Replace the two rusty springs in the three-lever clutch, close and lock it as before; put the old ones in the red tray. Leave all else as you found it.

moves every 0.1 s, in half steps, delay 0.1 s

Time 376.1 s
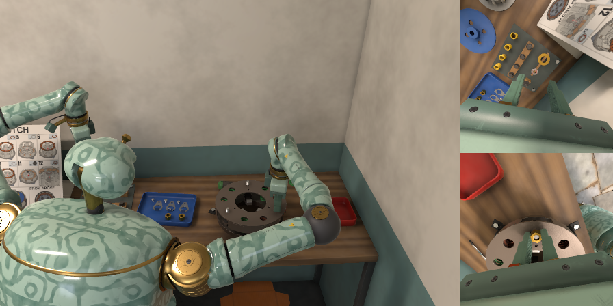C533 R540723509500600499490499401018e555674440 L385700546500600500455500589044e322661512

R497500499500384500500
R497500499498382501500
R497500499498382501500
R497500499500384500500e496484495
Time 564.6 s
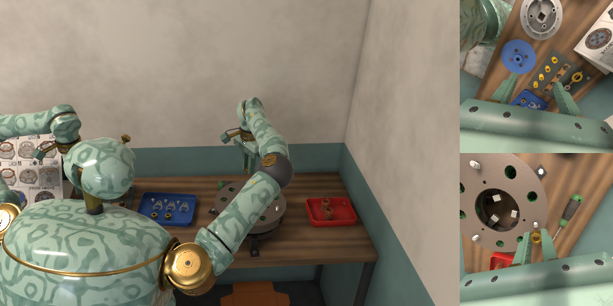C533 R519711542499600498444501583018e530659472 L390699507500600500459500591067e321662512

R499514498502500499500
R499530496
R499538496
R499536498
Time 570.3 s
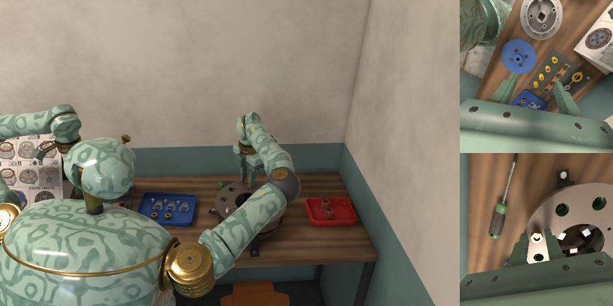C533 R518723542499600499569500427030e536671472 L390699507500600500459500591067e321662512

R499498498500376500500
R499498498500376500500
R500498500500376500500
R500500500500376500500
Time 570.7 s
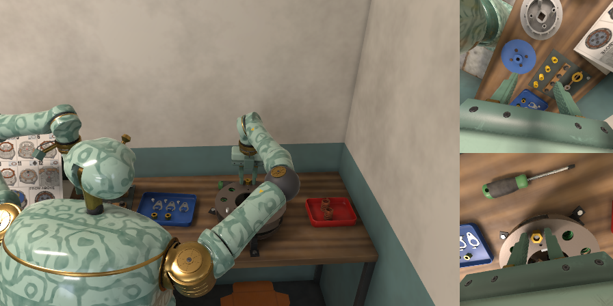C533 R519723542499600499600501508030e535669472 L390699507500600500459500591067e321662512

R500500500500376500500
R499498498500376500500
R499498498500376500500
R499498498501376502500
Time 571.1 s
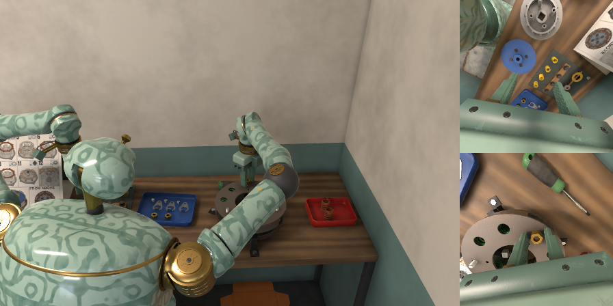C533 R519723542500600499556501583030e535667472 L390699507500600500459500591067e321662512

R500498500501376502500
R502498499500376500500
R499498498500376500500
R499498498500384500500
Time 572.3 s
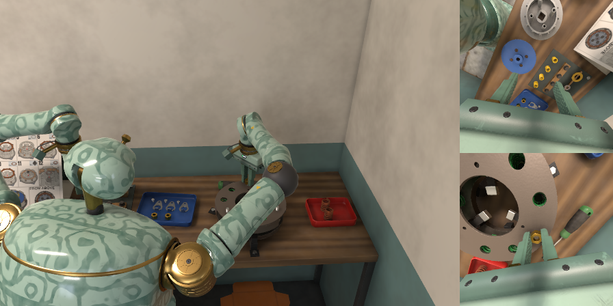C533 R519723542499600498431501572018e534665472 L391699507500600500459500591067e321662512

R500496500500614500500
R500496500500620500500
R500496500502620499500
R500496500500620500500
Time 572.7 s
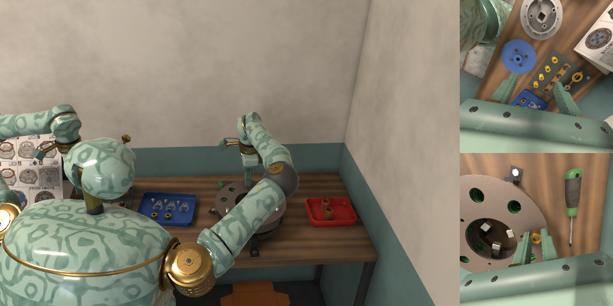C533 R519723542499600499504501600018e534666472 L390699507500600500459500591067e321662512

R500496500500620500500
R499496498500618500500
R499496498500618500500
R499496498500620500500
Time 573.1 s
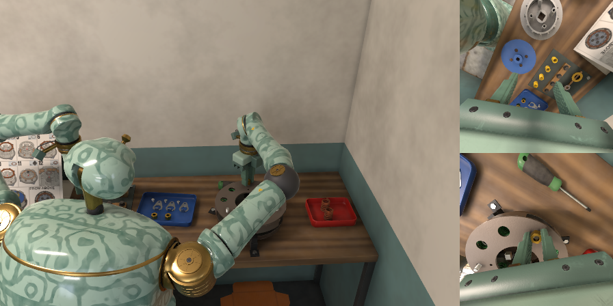C533 R519723542499600499578502562018e535668472 L391699507500600500459500591067e321662512

R497496499500620500500
R497496499500618500500
R497496499500618500500
R497496499500620500500
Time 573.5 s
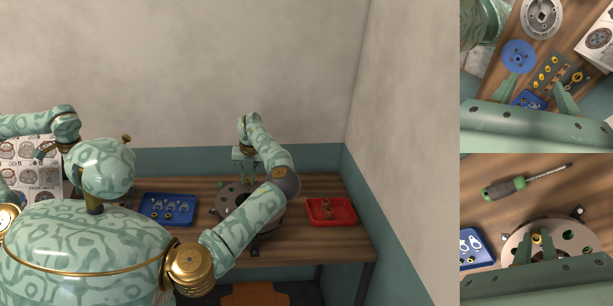C533 R519723542499600499598501481018e536669472 L391699507500600500459500591067e321662512

R497496499500620500500
R497496499500620500500
R497496499500618500500
R497496499500618500500
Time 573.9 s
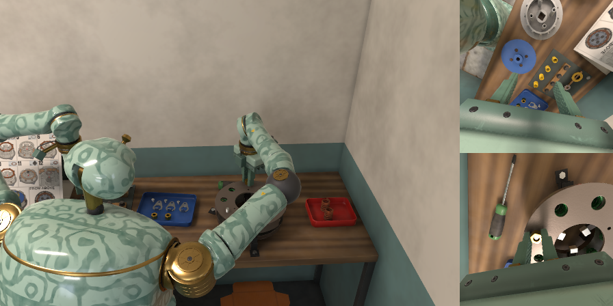C533 R519723542500600499549500413018e536671472 L391699507500600500459500591067e321662512

R497496499500620500500
R497496499501620502500
R497496499501618502500
R497496499501618502500
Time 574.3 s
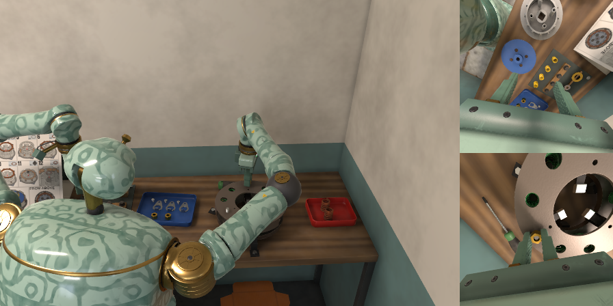C533 R519723542500600499466499406018e537673472 L391699507500600500459500591067e321662512

R496496499501620502500
R496496501501616502500
R496496501501602502500
R498496501501582502512
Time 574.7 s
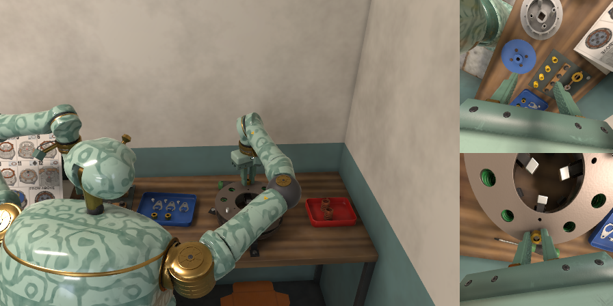C533 R519723542500600499407499462018e537676473 L391699507500600500459500591067e321662512

R498496501501550502500
R498496501501512502500
R497500499500454500500
R499500498500404500500
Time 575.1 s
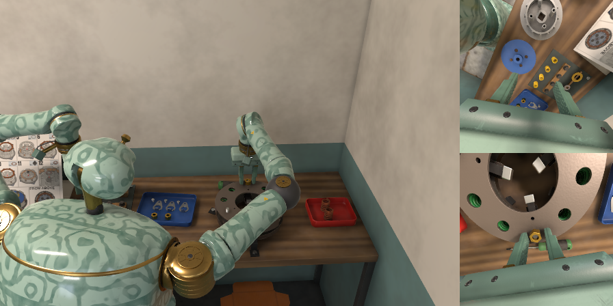C533 R518723542499600499401499487030e537677473 L390699507500600500459500591067e321662512

R499500498500380500500
R499498498500376500500
R499498498500376500500
R502498499502376499500
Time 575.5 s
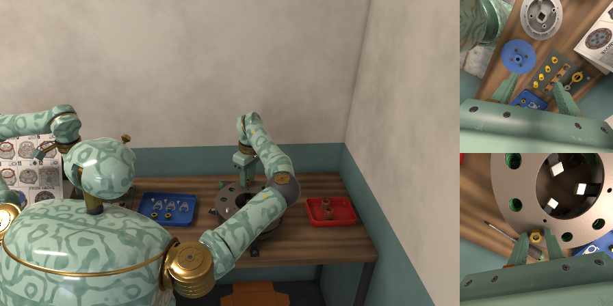C533 R518723542499600499445498417030e536675473 L390699507500600500459500591067e321662512

R502498499502376499500
R499498498500376500500
R499498498500376500500
R500498500500376500500
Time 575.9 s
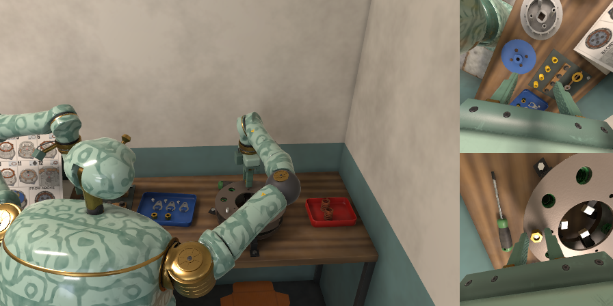C533 R519723542499600499530499405030e536672472 L391699507500600500459500591067e321662512

R499500498500376500500
R499498498500376500500
R499498498502376499500
R500498500502376499500
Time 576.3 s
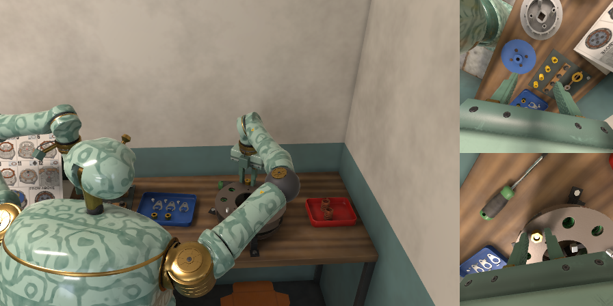C533 R519723542499600499593500464030e535670472 L390699507500600500459500591067e321662512

R500498500500376500500
R499498498500376500500
R499498498500376500500
R499500498500376500500
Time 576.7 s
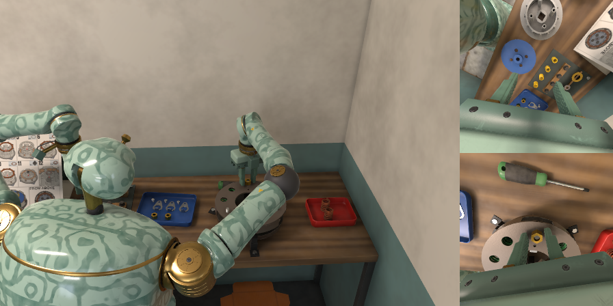C533 R519723542499600499586501551030e535668472 L390699507500600500459500591067e321662512

R500498500500376500500
R500498500500376500500
R499498498500376500500
R499500498500376500500
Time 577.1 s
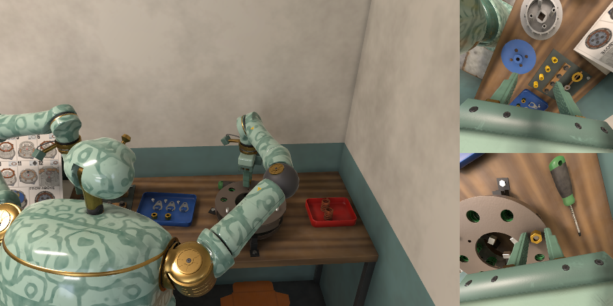C533 R519723542500600499503501600030e534666472 L390699507500600500459500591067e321662512

R499498498500376500500
R500498500500384500500
R500498500500426500500
R499498498500470500500
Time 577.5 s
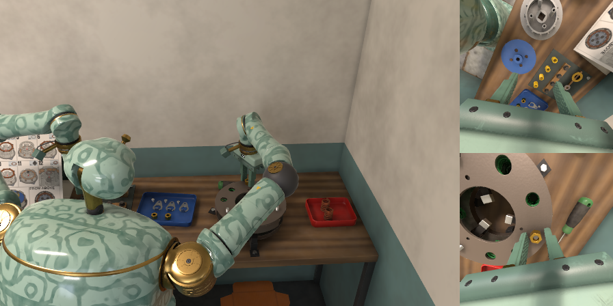C533 R519723542500600499436501577030e534665472 L390699507500600500459500591067e321662512

R499498498
hold
R500500500500502500470
R499500498500506500500
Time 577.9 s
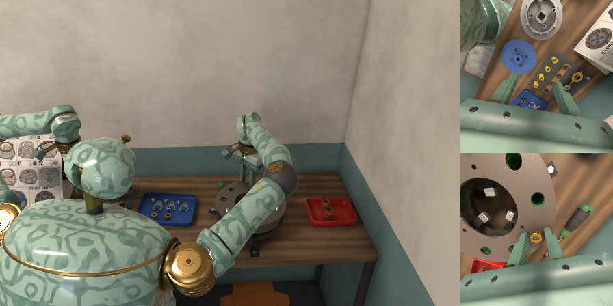C533 R519723542499600499431500573030e534665472 L390699507500600500459500591067e321662512

R499498498500518500500
R497498499500556500500
R497498499500592500500
R497500499500612500500
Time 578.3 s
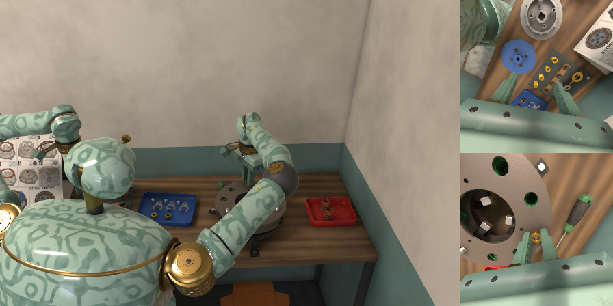C533 R519723542500600499453501588018e534665472 L391699507500600500459500591067e321662512

R497500499500618500500
R497500499500618500500
R497500499500616500500
R497500499500616500500
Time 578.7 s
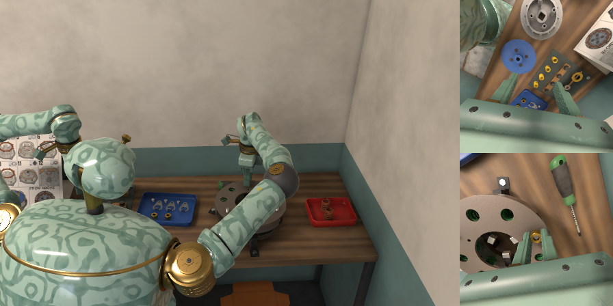C533 R519723542500600499544501590018e535667472 L391699507500600500459500591067e321662512

R497500499500618500500
R497500499500618500500
R497500499500618500500
R497500499500618500500
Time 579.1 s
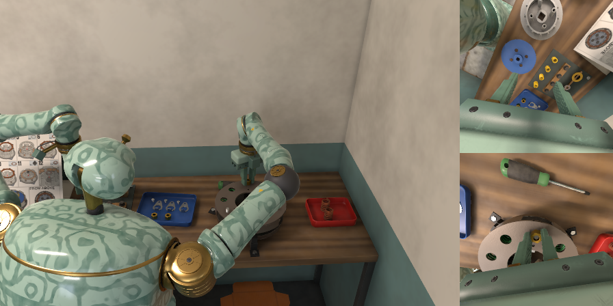C533 R519723542500600499593501537018e535668472 L391699507500600500459500591067e321662512

R497500499500618500500
R497500499500616500500
R497500499500616500500
R497500499500618500500
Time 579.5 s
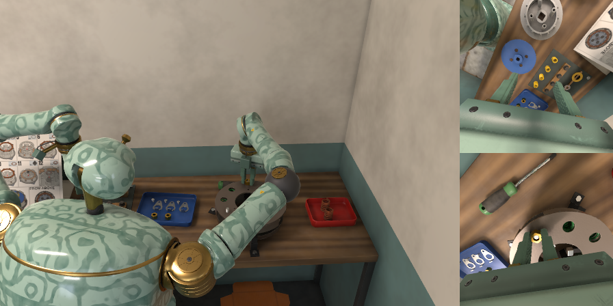C533 R519723542500600499590500456018e535670472 L391699507500600500459500591067e321662512

R497500499500618500500
R497500499500618500500
R497500499500616500500
R497500499500616500500e501502497
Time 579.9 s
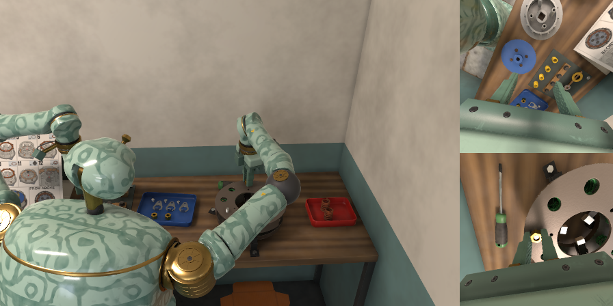C533 R519723542500600499526499404018e536672472 L391699507500600500459500591067e321662512

R497500499500618500500
R497500499500618500500
R497500499500616500500
R497500499500616500500
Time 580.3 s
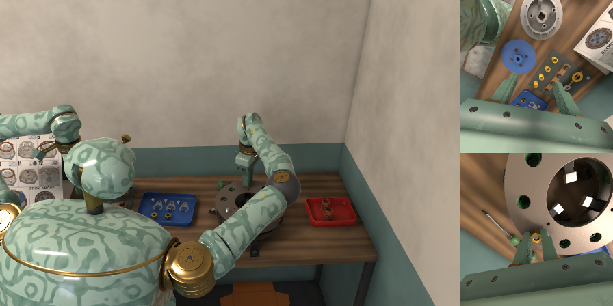C533 R519723542500600499446499416018e536673473 L391699507500600500459500591067e321662512

R497500499501614502500
R497500499501600502500
R497498499500582500512
R497498499500550500500
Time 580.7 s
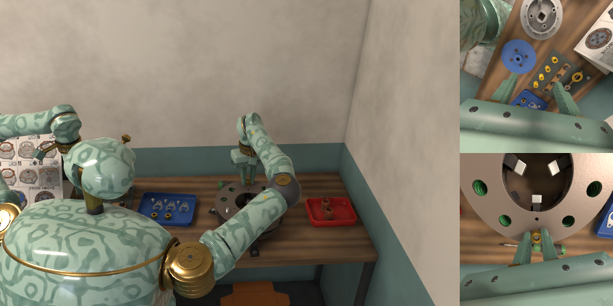C533 R519723542500600499403499477018e537675473 L391699507500600500459500591067e321662512

R498500501501512502500
R502500499501454502500
R502498499500404500500
R499498498500380500500
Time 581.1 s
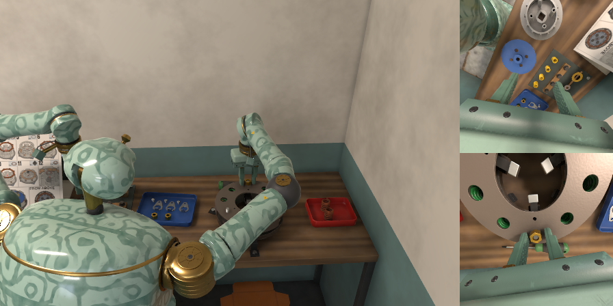C533 R519723542499600499405499469030e537676473 L390699507500600500459500591067e321662512

R497498499502376499500
R499498498502376499500
R501498497500376500500
R499498498500376500500
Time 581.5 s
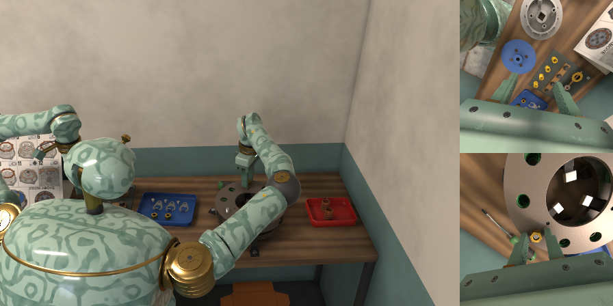C533 R519723542499600499475499403030e536673472 L390699507500600500459500591067e321662512

R500498500502376499500
R500500500500376500500
R500498500500376500500
R500498500502376499500
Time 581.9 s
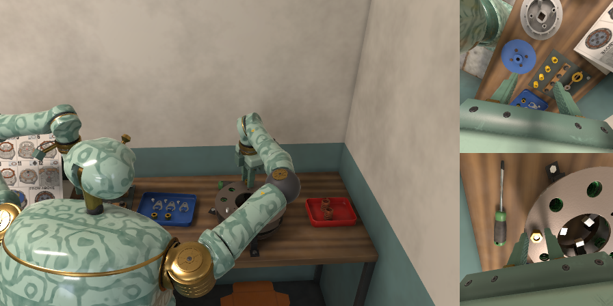C533 R519723542499600499560500420030e536670472 L390699507500600500459500591067e321662512

R499498498502376499500
R499498498500376500500
R499498498500376500500
R500498500500376500500
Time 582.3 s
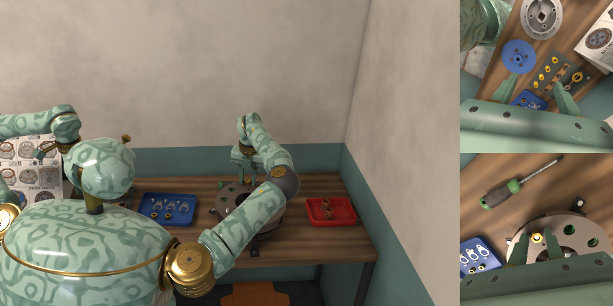C533 R519723542499600499599501486030e535669472 L390699507500600500459500591067e321662512

R499500498502376499500
R499500498502376499500
R501498497500376500500
R500498500500376500500
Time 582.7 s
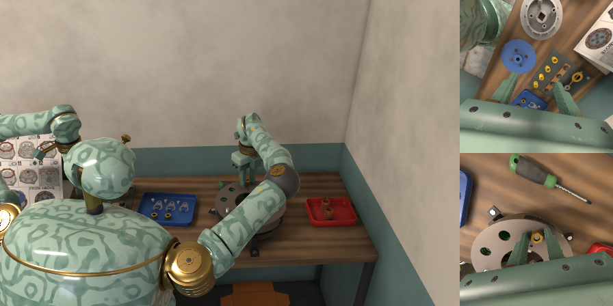C533 R519723542499600499573501569030e535667472 L390699507500600500459500591067e321662512

R498498501500376500500
R499500498500376500500
R499498498500376500500
R499498498500376500500
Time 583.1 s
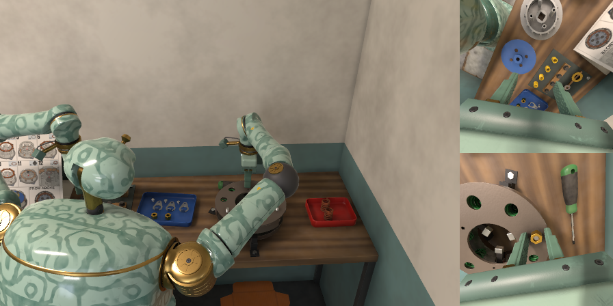C533 R518723542499600499480501598030e534666472 L390699507500600500459500591067e321662512

R500498500500384500500
R500498500500426500500
R499498498500470500500
hold
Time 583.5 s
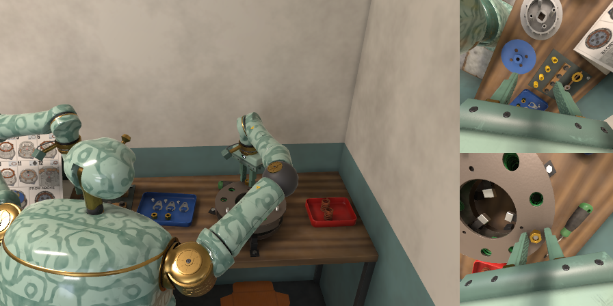C533 R518723542499600499432500573030e534665472 L390699507500600500459500591067e321662512

hold
R502500499500506500470
R500500500500518500500
R500500500500554500500
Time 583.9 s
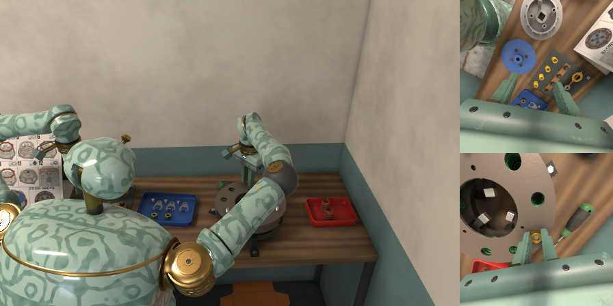C533 R519723542499600499433500575018e534665472 L390699507500600500459500591067e321662512

R500500500500592500500
R500500500500612500500
R500500500500616500500
R500500500500618500500
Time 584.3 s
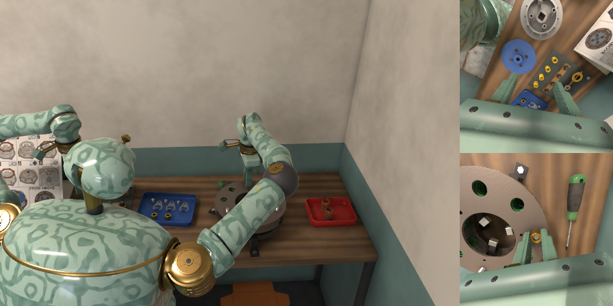C533 R519723542499600499492501600018e534666472 L390699507500600500459500591067e321662512

R500500500500618500500
R499500498500616500500
R499500498500616500500
R499500498500616500500
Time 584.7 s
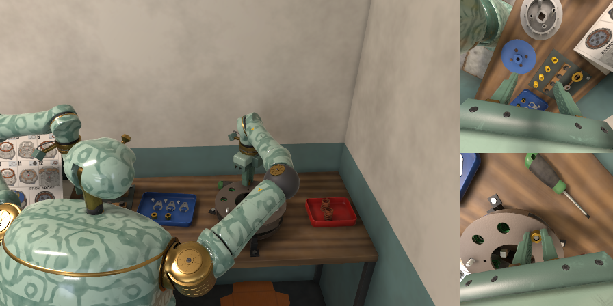C533 R519723542499600499569501572018e535667472 L390699507500600500459500591067e321662512

R497500499500616500500
R497500499500616500500
R497500499500616500500
R497500499500616500500
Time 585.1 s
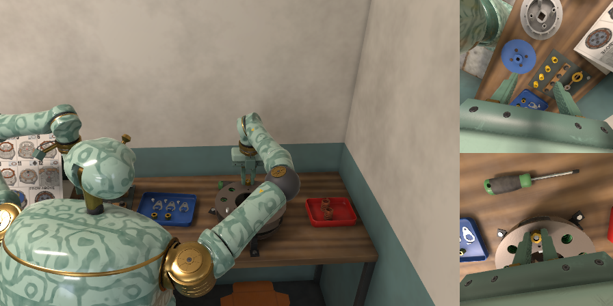C533 R519723542500600499599500486018e535669472 L391699507500600500459500591067e321662512

R497500499500616500500
R497500499500616500500
R497500499500616500500
R497500499501618502500
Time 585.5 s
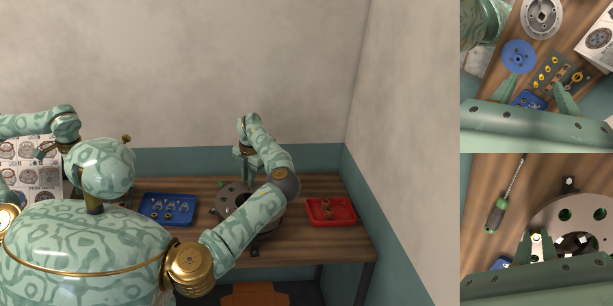C533 R519723542500600499564499423018e536670472 L391699507500600500459500591067e321662512

R497500499501618502500
R497500499501616502500
R497500499501616502500
R497500499501616502500
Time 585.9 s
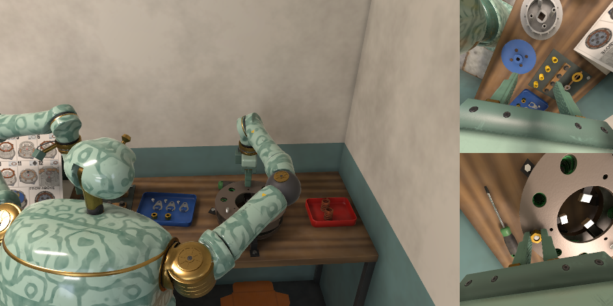C533 R519723542500600499485499401018e536673472 L391699507500600500459500591067e321662512

R497500499501616502500
R497500499501616502500
R498500501501614502500
R498500501501600502500
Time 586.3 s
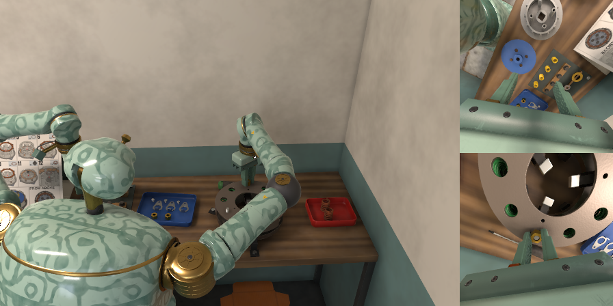C533 R519723542500600499416499446018e537675473 L390699507500600500459500591067e321662512

R498500501500580500512
R498500501500550500500
R497498499501512502500
R499498498501454502500
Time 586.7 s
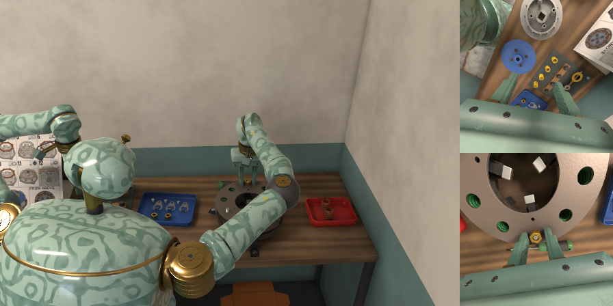C533 R518724542500600499400500491030e537677473 L390699507500600500459500591067e321662512

R499498498500406500500
R500498500500380500500
R500498500502376499500
R499498498502376499500
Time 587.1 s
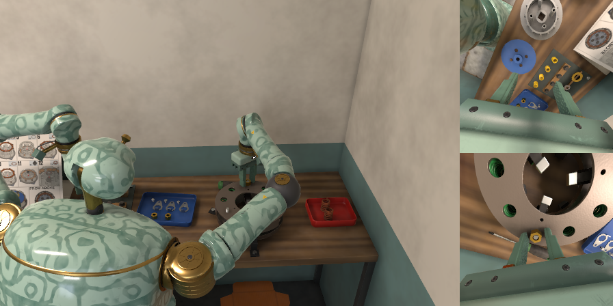C533 R519723542499600499427499431030e537675473 L390699507500600500459500591067e321662512

R499498498500376500500
R499498498500376500500
R500500500500376500500
R500498500500376500500
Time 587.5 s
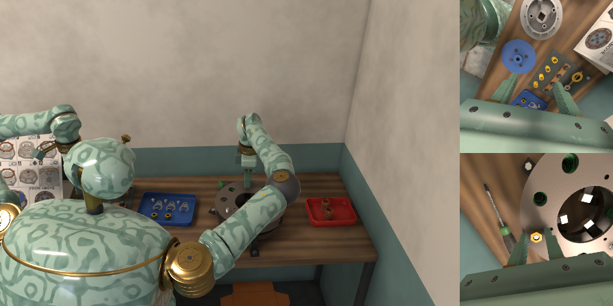C533 R519724542499600499520499402030e536672472 L390699507500600500459500591067e321662512

R499498498500376500500
R499498498502376499500
R500498500502376499500
R501500497500376500500
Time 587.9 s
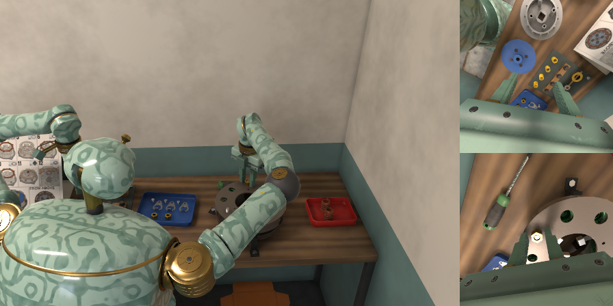C533 R519724542500600499589500454030e536670472 L390699507500600500459500591067e321662512

R499500498500376500500
R499498498500376500500
R500496500500376500500
R500498500500376500500
